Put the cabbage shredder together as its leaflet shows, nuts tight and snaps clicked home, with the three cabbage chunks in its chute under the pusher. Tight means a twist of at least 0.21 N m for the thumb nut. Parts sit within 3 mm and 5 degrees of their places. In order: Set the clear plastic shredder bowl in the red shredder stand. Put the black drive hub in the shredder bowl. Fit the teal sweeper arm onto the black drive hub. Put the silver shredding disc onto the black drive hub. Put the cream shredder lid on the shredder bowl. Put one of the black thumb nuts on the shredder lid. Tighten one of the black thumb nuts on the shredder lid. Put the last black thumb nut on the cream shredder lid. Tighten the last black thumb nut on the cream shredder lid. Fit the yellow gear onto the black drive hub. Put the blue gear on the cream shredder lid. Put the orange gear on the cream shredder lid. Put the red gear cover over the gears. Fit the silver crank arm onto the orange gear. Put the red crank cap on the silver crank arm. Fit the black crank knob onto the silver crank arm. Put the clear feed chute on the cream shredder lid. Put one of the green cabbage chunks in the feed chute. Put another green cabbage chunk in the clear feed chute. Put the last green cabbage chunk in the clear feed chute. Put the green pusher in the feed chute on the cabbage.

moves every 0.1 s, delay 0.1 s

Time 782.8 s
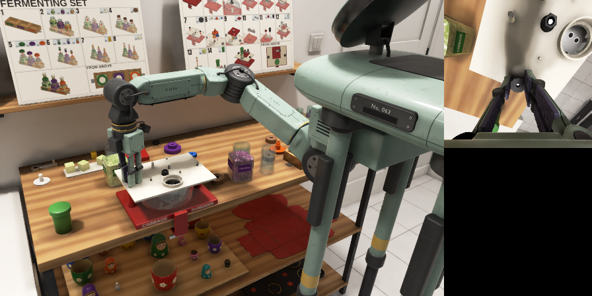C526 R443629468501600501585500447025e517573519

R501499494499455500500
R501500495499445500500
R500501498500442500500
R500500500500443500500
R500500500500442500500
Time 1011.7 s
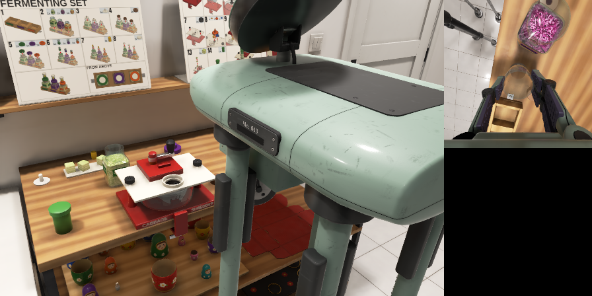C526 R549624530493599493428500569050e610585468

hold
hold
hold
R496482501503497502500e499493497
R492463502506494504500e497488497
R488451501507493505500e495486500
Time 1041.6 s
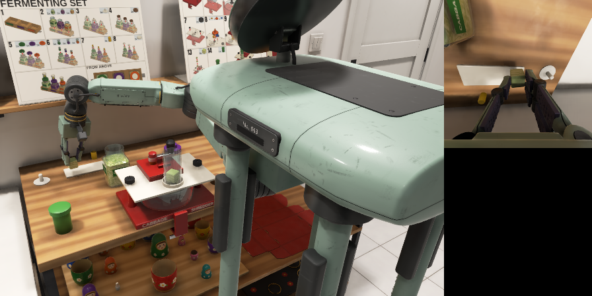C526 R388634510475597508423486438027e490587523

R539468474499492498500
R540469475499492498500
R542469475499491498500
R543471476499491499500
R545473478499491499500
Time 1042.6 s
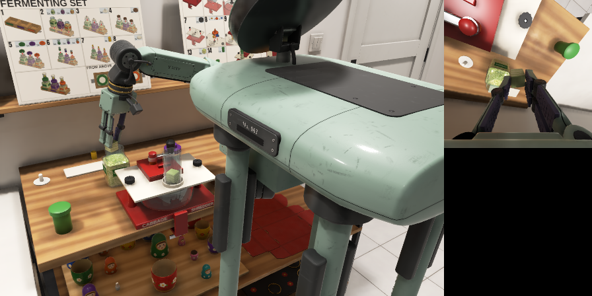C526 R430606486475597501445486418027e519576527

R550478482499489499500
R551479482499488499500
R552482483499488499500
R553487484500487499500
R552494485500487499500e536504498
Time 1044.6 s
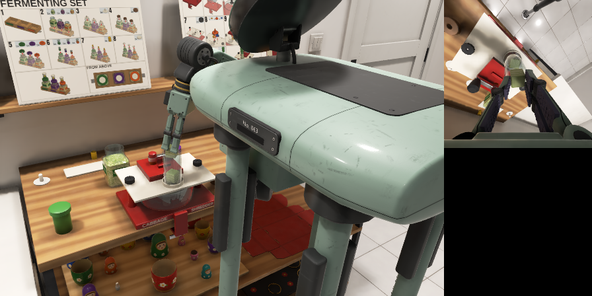C526 R474602470476597491478486403027e547586528

hold
hold
R500499500500500500512
hold
hold
hold
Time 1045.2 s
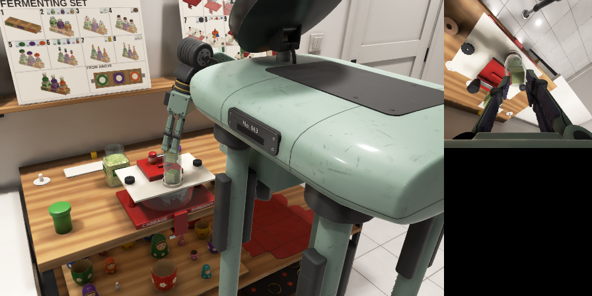C526 R474602470476597491478486403034e548587528

hold
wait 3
R501488500500500500533
R501478500499501499500e506480492
R491482497498502497500e499472490
R477495493497504494500
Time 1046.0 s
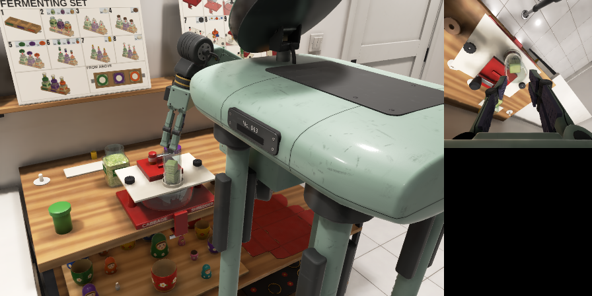C526 R474598470476597491478486404045e548583527

R461507488496507491500
R453515485495509489500
R449520483495509488500e439484496
R448522482495509488500e429501499
R449523483495509488500e432506496
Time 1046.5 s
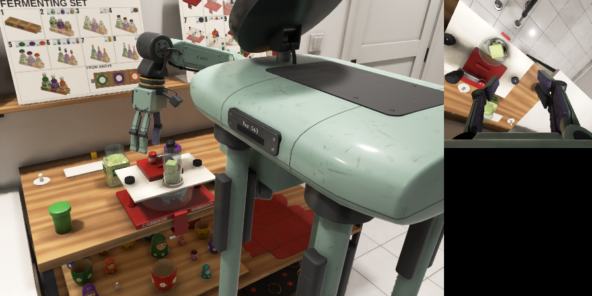C526 R455601465492599485464483408072e529570525

R449524483496509488500e433511492
R449525483496509488500e435516489
R449526482497509488500e437517484
R449526482497509488500e443513479
R450525482498509488500
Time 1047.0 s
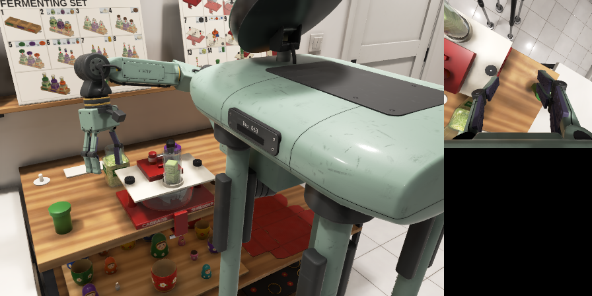C526 R426615456514596477445488417072e488577518

R451525483498509488500
R451526483498508488500
R456524485498507489500e457510466
R462520487499506491500
R477512492500504495500
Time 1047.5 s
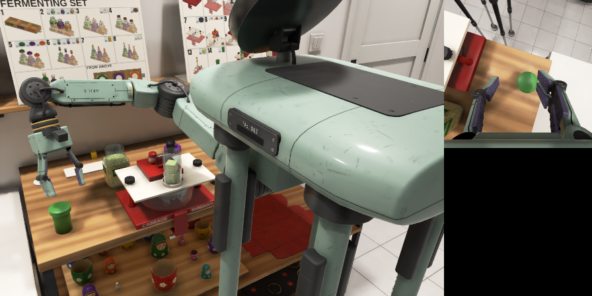C526 R402627448531590469432498426072e463583502

hold
R499501500
hold
R500501499
R504506499
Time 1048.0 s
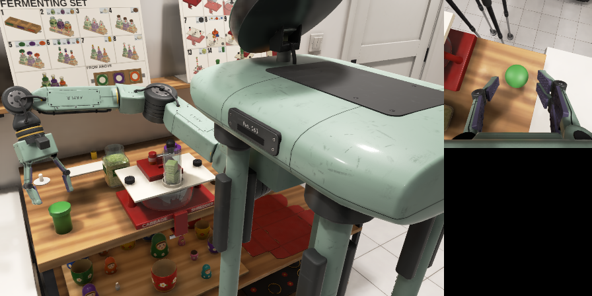C526 R398629447533589469431500428072e461584501

R508512498
R508516497
R506516495
R505516495
R504513496
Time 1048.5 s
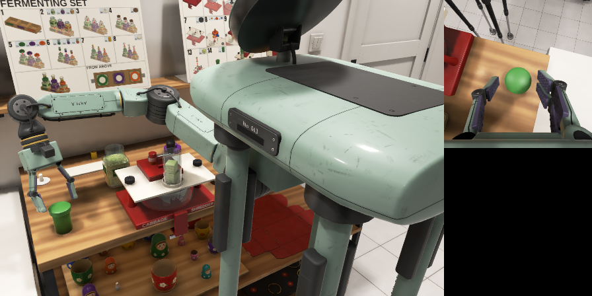C526 R401635445532589469431500428072e462588504

R503508498
hold
hold
hold
R500500500500500500460
R500500500500500500460
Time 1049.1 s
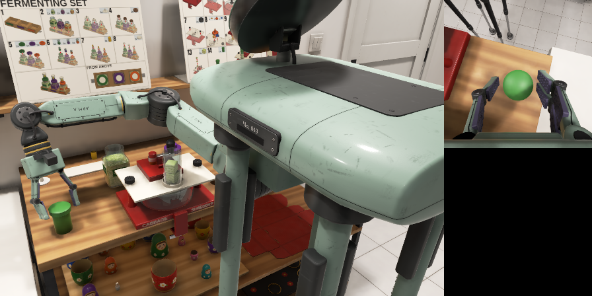C526 R402638444532589469431500428072e463588504

R500500500500500500460
R500500500500500500460
R500500500500500500460
R500500500500500500460
R500500500500500500490
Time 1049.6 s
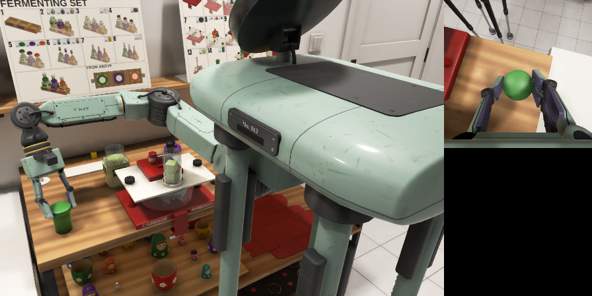C526 R402638444532589469431500428052e463588504

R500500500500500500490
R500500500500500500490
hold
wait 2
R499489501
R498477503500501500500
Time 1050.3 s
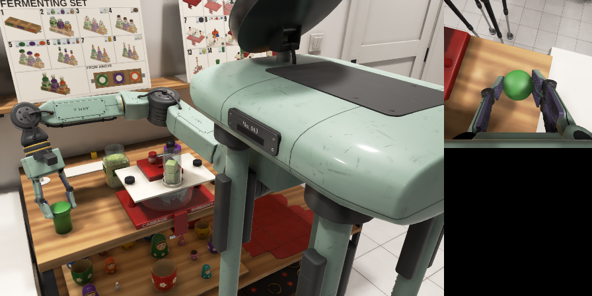C526 R402638444532589469431500428051e463588504

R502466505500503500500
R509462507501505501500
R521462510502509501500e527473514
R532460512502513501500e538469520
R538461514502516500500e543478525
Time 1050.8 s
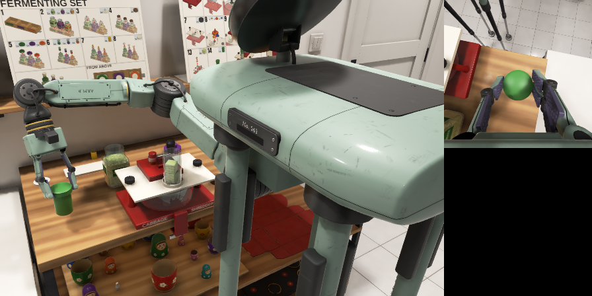C526 R405622447529590468426500433053e468580506

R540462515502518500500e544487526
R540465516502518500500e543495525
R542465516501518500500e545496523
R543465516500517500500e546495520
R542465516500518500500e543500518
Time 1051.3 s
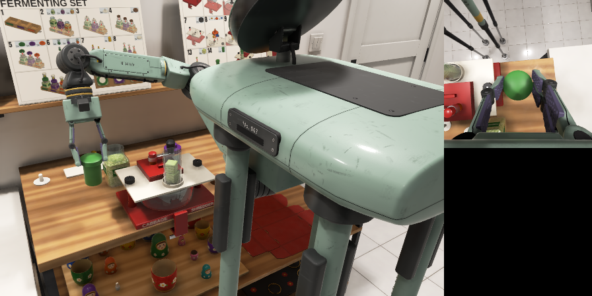C526 R426603454516592464409500459052e492572518

R543466516499518499500e545500515
R543468516499518499500
R543469516498518499500
R545471516498519500500
R547479517497519500500
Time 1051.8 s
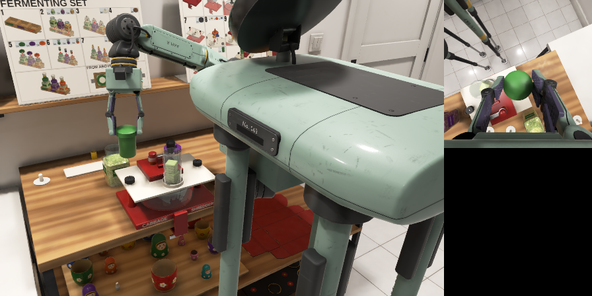C526 R448586461503592460400499490052e518570524

R548487517497519499500
R543498516496517499500e559513499
R537505514497514499500
R523506509498508499500
hold
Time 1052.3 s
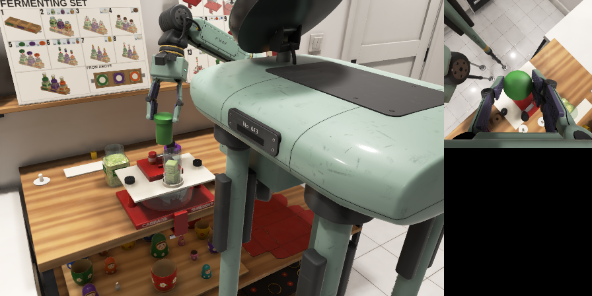C526 R471581469489590457402499522052e548574524

hold
hold
R500510500
R501520500
R501522501
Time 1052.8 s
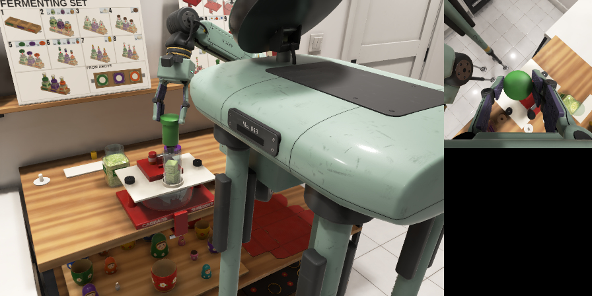C526 R473583470489590457403500524052e551576524

R501517501
R500515501
R500517500
R500516500e506507501
R500513501
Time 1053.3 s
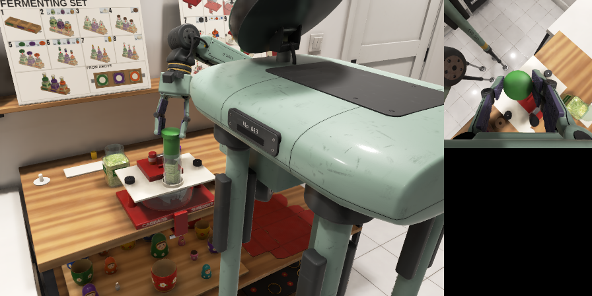C526 R473593470489589457403500524052e553583525

R500507500
hold
R500500500
hold
hold
R500501500
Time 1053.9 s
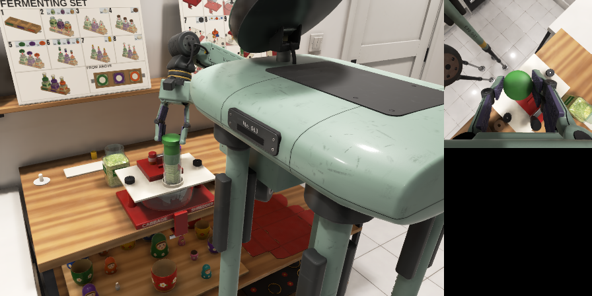C526 R473597470489589457403500524052e554584526

R500502500
R500503500
R500504500
R500500500
hold
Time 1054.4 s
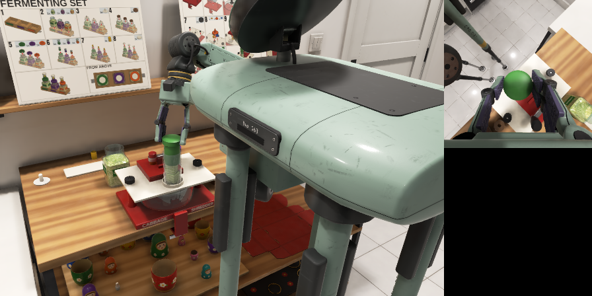C526 R473597470489589457403500524052e555585526

hold
hold
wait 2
R500500500500500500511
hold
hold
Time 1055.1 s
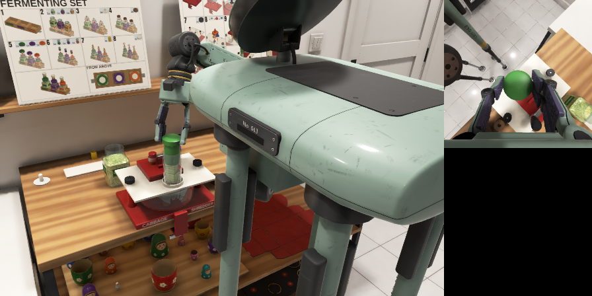C526 R473597470489589457403500524052e555584526

hold
hold
hold
R501490505
R502480509
R502473511
